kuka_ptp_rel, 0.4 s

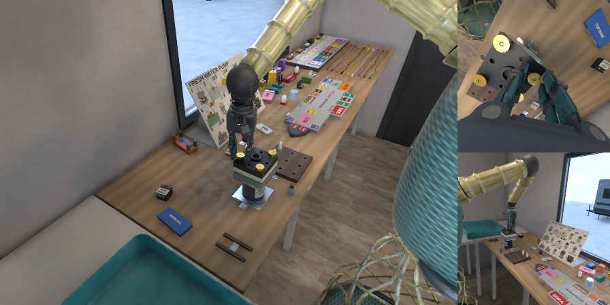R joints 117 10 57 109 -70 -57 -33, 607 121 195, 0 0 -100, 88 47 0, 31. Torso joints 711. Base. Camera 193 676 744, 50 -60 -63, -77 -64 0

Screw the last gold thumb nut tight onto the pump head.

PTP_REL {A1 -3.53, A2 2.19, A3 4.25, A4 -0.01, A5 -3.54, A6 -4.52, A7 -43.53}
SET_torso({t1 -2.6})
